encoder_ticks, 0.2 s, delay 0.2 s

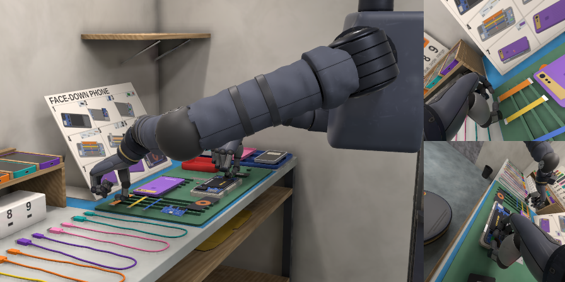R joints 8 49 -13 111 81 -78 -53, 414 -250 875, 0 2 -100, 21 98 2, 2, tips 18 34 106, 19 58 109, 7 44 68, -10 41 61, -22 40 56. L joints 67 21 -86 80 33 -60 64, 646 40 874, 7 -1 -100, -99 13 -7, 11, tips 17 -28 106, 17 -65 108, 6 -44 74, -10 -40 66, -21 -39 59. Torso joints 731. Base. Camera 55 1215 1291, 27 -94 -20, -96 -27 0
2139,2604,1904,3309,2972,1155,1443,2,18,34,106,19,58,109,7,44,68,-10,41,61,-22,40,56,2809,2289,1073,2961,2421,1365,2781,11,17,-28,106,17,-65,108,6,-44,74,-10,-40,66,-21,-39,59,731,0,0,2048

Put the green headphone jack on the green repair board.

2140,2606,1905,3312,2974,1153,1446,0,18,44,101,20,46,102,7,44,67,-10,41,59,-22,40,54,2809,2289,1073,2961,2420,1365,2781,11,17,-28,106,17,-65,108,6,-44,74,-10,-40,66,-21,-39,59,731,0,0,2048
